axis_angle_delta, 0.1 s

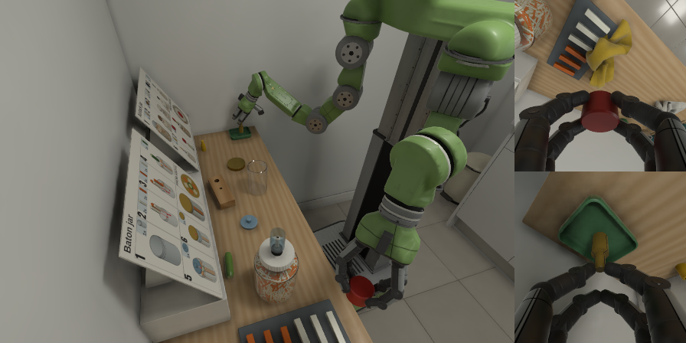R 403 -572 93, 34 -37 -87, 76 65 2, 7, tips 18 -11 147, 18 12 146, -18 6 145, -18 -6 145. L 541 445 318, 37 20 -91, -48 88 0, 23, tips 19 19 146, 18 -20 146, -18 -21 146, -18 21 146. Base. Camera 798 581 796, -30 -69 -66, -91 41 -1

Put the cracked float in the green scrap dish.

right position: 0.3 -0.2 -1.6; rotation: -0.60 -0.79 -0.12 0.2; gripper: 0.0; thumb: 0.0 1.1 -0.5; index: 0.0 -1.8 -0.8; middle: 0.0 -1.3 -0.6; ring: 0.0 1.3 -0.6
left position: 0.0 0.0 0.0; rotation: -0.99 -0.04 0.15 0.1; gripper: 0.7; thumb: -0.1 -2.0 -0.9; index: 0.2 3.1 -1.6; middle: 0.2 3.3 -1.6; ring: 0.2 -3.1 -1.4
base: 0.0 0.0 0.0
